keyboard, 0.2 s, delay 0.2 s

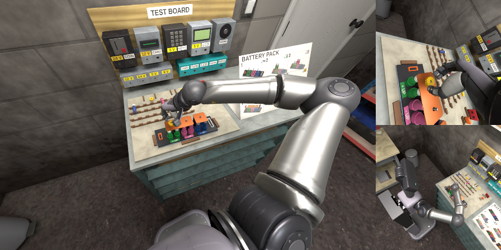R -68 422 353, 1 100 0, -81 0 58, 26, tips 12 20 104, 20 59 105, 6 59 105, -8 34 55. Base. Head -25 52. Camera 1386, 0 79 61, 100 0 0

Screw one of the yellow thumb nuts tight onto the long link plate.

> a1 f8 w1 j1
